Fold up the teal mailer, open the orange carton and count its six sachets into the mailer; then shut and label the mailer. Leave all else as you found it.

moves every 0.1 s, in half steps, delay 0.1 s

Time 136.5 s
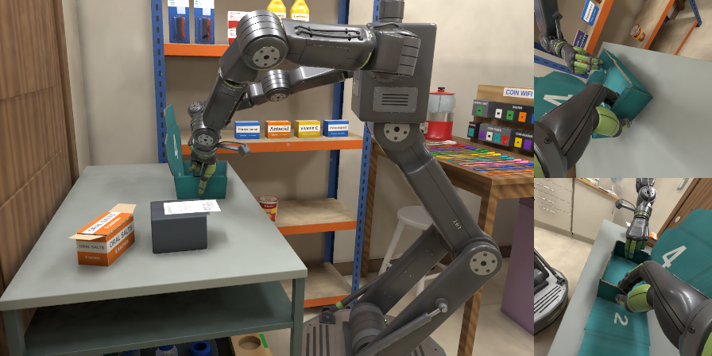C515 R454581594526593475496476403000t515540624i523554626m506554625r490542556l478541551e507518616 L454587539471596505494503400005t517463624i523442625m506444624r490457554l478458551e496490469

hold
hold
R500500500500500507500e516528546 L502498501500500500500
R503500499500500512500e538550589
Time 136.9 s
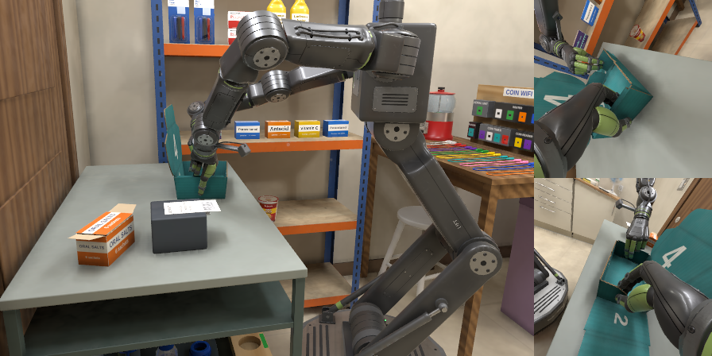C515 R454582594525594476496476403000t515540624i523554626m506554625r490542556l478541551e509521621 L454587539471596505493503400005t517463624i523442625m506444624r490457554l478458551e496490469

R511496502498500515500 L502498501t499490497i500505499
R517496499497500519500 Lt498492498i500503499m501503499
R511496498497500519500 Lt499491497i500504499
R507496497
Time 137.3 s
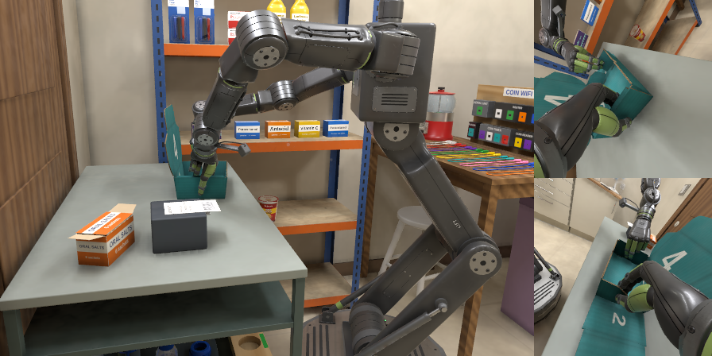C515 R454581594515596475499475403000t515540624i523554626m506554625r490542556l478541551e516528635 L454587539471596504493503400005t516463624i523442625m506444624r490457555l478458551e497490469

Lt499490497i499505499
hold
hold
Lt499489497i499505498m499504499
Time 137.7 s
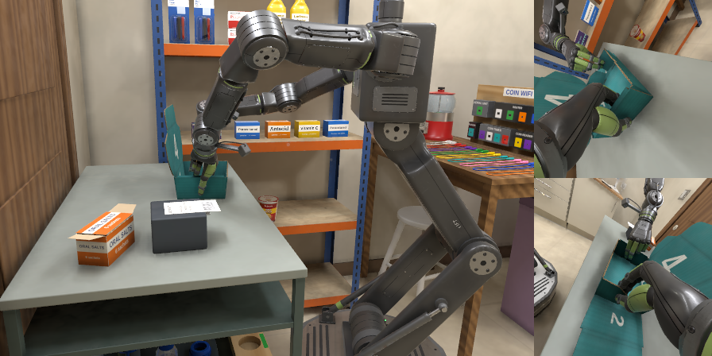C515 R454581594511596474500474403000t516540624i523554626m506554625r490542556l478541551e518530638 L454587539471596505493503400005t516463624i523442625m506444625r490457555l478458551e497490469

Lm499504498
R506494499
Lm500505498
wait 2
R504496500 L502500501t500488496i500506498
R508496505500502500500 L504500505500502500500 B501500503
